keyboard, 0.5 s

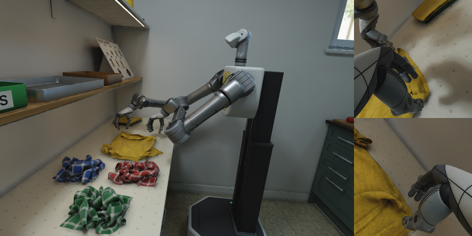R -351 450 1314, -3 100 -2, -91 -4 -42, 41, tips 14 22 134, 25 79 135, 6 79 135, -11 80 132. L -117 450 1293, -3 100 1, 94 3 -35, 44, tips 14 -21 134, 25 -80 135, 6 -81 135, -11 -81 132. Base. Camera 1313, 2 26 97, 100 -7 0

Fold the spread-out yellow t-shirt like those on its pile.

R> a3 f27 s1 x1 L> d1 f22 s3 x1
